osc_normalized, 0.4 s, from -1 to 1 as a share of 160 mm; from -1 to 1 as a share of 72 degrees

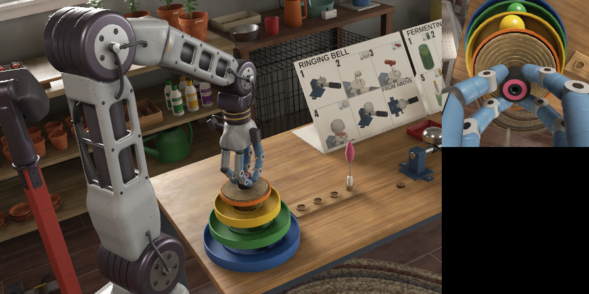R 638 14 188, -1 -1 -100, 100 4 -1, 13, tips 19 -15 146, 18 14 146, -18 9 145, -18 -10 145. Base. Camera -135 -679 835, 63 62 -48, 65 -75 -12

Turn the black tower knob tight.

[0.002, -0.003, 0.000, -0.002, -0.004, -0.713, 1.00, 0.000, 0.000, 0.000, 0.000, -0.007, -0.005, 0.000, 0.000, 0.000, 0.000, 0.000, 0.000, 0.000, 0.000, 0.000]
